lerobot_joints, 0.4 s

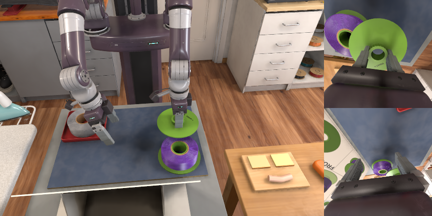R joints -2 49 21 60 24 49 -98, 581 -99 155, 4 31 -95, -100 9 -1, 94. L joints -7 39 32 73 0 36 97, 506 138 107, 0 0 -100, -100 0 0, 49. Torso joints 747. Base. Camera 1146 38 755, -74 5 -67, 8 100 -2
{"right_j1.pos": -2.3, "right_j2.pos": 49.0, "right_j3.pos": 20.7, "right_j4.pos": 60.5, "right_j5.pos": 24.1, "right_j6.pos": 49.2, "right_j7.pos": -98.4, "right_grip.pos": 100, "left_j1.pos": -6.6, "left_j2.pos": 38.9, "left_j3.pos": 32.4, "left_j4.pos": 73.2, "left_j5.pos": -0.2, "left_j6.pos": 35.6, "left_j7.pos": 96.6, "left_grip.pos": 52, "t1.pos": 747.3, "forward.pos": 0.0, "left.pos": 0.0, "turn_left.pos": 0.0}

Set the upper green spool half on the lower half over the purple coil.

{"right_j1.pos": -2.3, "right_j2.pos": 49.0, "right_j3.pos": 20.7, "right_j4.pos": 60.5, "right_j5.pos": 24.1, "right_j6.pos": 49.3, "right_j7.pos": -98.4, "right_grip.pos": 100, "left_j1.pos": -6.1, "left_j2.pos": 55.5, "left_j3.pos": 21.1, "left_j4.pos": 54.2, "left_j5.pos": -0.1, "left_j6.pos": 48.7, "left_j7.pos": 139.2, "left_grip.pos": 41, "t1.pos": 747.3, "forward.pos": -0.1, "left.pos": 0.2, "turn_left.pos": 0.0}
